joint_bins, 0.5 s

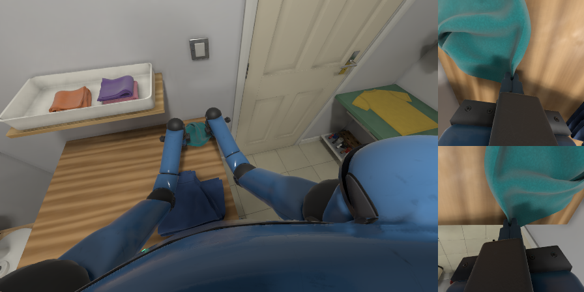R joints -10 29 76 -2 -92 -98, 643 -120 793, 22 0 -98, 93 32 21, 5. L joints -18 27 79 -3 -93 -81, 619 57 794, 23 -1 -97, -96 15 -22, 5. Torso joints 601. Base. Camera 98 -18 1514, 53 -14 -84, -26 -97 0

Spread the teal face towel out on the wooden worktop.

121 89 211 120 117 160 7 121 94 203 115 120 144 9 128 128 128 128
